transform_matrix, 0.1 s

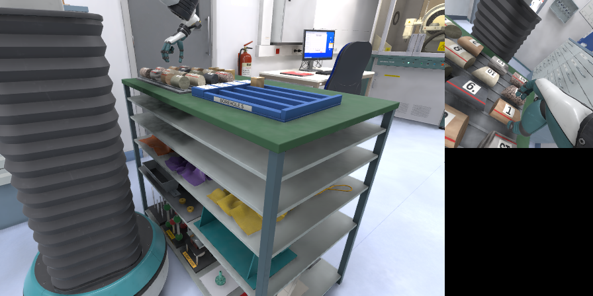R 319 -503 971, -1 9 -100, -15 98 9, 57, tips 15 11 124, 24 83 126, 6 83 125, -10 40 66, -22 39 60. Base. Camera -934 -94 1060, 80 -44 -41, -48 -88 1
matrix: -0.988 -0.151 -0.013 0.319 -0.152 0.984 0.089 -0.503 0.000 0.090 -0.996 0.971; gripper: 0.057; thumb: 0.015 0.011 0.124; index: 0.024 0.083 0.126; middle: 0.006 0.083 0.125; ring: -0.010 0.040 0.066; little: -0.022 0.039 0.060
base: 0.000 0.000 0.000

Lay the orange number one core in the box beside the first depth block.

matrix: -0.988 -0.151 -0.014 0.319 -0.152 0.985 0.088 -0.502 0.000 0.089 -0.996 0.965; gripper: 0.056; thumb: 0.015 0.013 0.124; index: 0.023 0.083 0.126; middle: 0.006 0.082 0.125; little: -0.021 0.039 0.060
